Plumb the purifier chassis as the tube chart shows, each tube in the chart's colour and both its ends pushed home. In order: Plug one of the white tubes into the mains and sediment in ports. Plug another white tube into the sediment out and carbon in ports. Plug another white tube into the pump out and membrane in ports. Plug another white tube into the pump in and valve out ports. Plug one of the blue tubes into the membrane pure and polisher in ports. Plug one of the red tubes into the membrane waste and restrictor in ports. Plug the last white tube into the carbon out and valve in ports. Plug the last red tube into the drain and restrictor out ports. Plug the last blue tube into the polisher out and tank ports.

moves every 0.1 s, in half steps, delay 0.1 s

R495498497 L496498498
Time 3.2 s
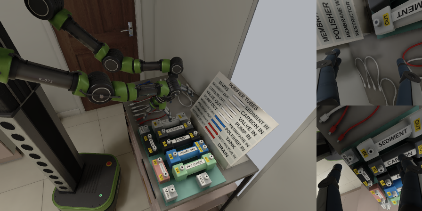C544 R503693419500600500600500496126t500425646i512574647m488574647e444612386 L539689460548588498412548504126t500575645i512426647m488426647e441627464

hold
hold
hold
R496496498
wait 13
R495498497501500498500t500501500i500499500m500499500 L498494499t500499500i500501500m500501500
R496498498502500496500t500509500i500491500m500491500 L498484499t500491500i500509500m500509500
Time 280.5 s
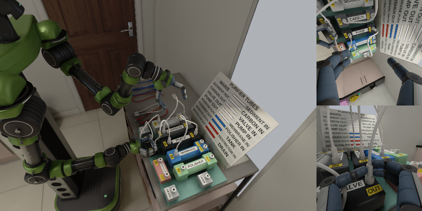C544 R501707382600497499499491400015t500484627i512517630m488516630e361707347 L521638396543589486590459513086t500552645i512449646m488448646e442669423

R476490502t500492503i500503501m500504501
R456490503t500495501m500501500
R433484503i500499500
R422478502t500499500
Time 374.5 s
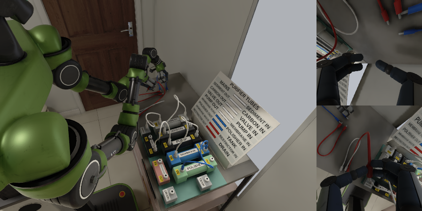C544 R493660451549584522580466450005t500489626i512511630m488512630e466658361 L518694505541579455536532588025t500522629i512480630m488480630e443667445

R563392545497448434500 L506508478
R570400547494448434500 L506506478
R575408551491448433500 L507506479
R579416553488448433500 L507506479
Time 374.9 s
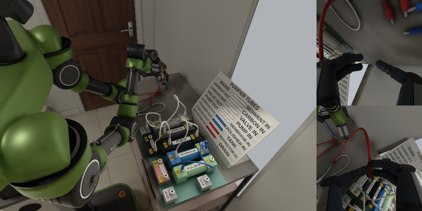C544 R505641459569561540572435476005t500489626i512511630m488512630e467650368 L519695502541579455536532588025t500522629i512480630m488480630e443669443

R581422556486446433500 L507506479
R584428556481446434500 L505506481
R586436555480446435500 L504504482
R586440555477446434500 L505504484
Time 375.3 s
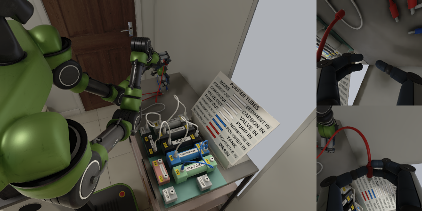C544 R518629469573539556548412500005t500489626i512511630m488512630e471643371 L521697499541579455536532588025t500522629i512480630m488480630e443670441

R585444553474446434500 L505502484
R585448550472446435500 L505504484
R584450549468448436500 L503504485
R581456546465448436500 L503504485
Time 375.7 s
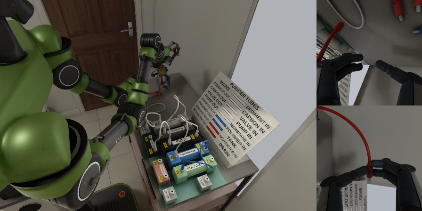C544 R532620479565524572512403522005t500489626i512511630m488512630e477636373 L521698497541579455536532588025t500522629i512480630m488480630e443671439

R579462543464448434500 L502502486
R575468538462448435500 L503500488
R567474531462448435500 L501500489
R558484526465452441500 L503500490
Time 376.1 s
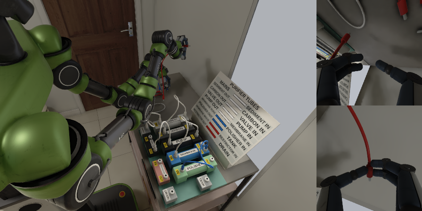C544 R544614486550519584471412538005t500489626i512511630m488512630e484627374 L522698496541579455536532588025t500522629i512480630m488480630e443672438

R542512518472464454500 L503500490
R529538511480476468500 L501500492
R514558505488486481500 L501500492
R504560499 L499500493
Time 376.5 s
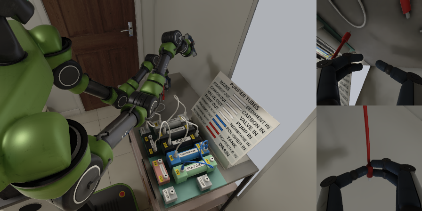C544 R551616490538522590443429541005t500489626i512511630m488512630e487626373 L523699495541579455536532588025t500522629i512480630m488480630e443672438

R499554496 L499500493
R498542494 L499500493
R499526496
R499514496
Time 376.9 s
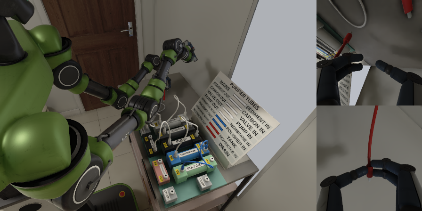C544 R551625490537522590440431541005t500489626i512511630m488512630e487630372 L523699494541579455536532588025t500522629i512480630m488480630e443673437

hold
hold
hold
hold
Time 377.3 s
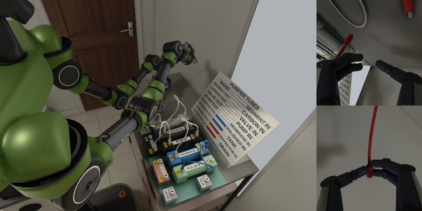C544 R551626490537522590440431541005t500489626i512511630m488512631e487630372 L523699494541579455536532588025t500522629i512480630m488480630e443673437

hold
hold
R496496495
hold
hold
